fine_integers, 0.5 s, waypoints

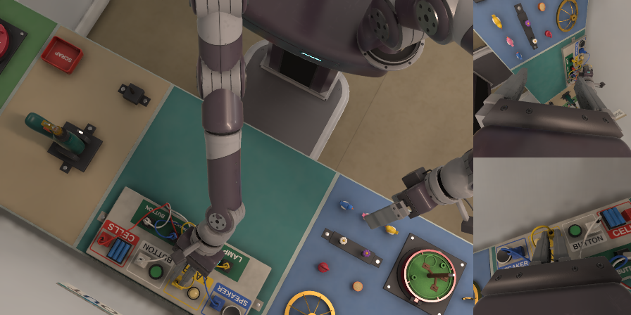R 656 42 89, 71 -13 -70, -18 -98 0, 12. L 340 346 258, 45 -36 -82, 73 -38 57, 94. Base. Camera 606 147 1385, -19 -10 -98, -48 87 1
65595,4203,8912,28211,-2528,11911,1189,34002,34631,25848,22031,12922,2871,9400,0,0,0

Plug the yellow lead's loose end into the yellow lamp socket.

65674,4257,8314,28201,-2460,11917,0,34022,34640,25833,22027,12915,2867,9400,7,0,0
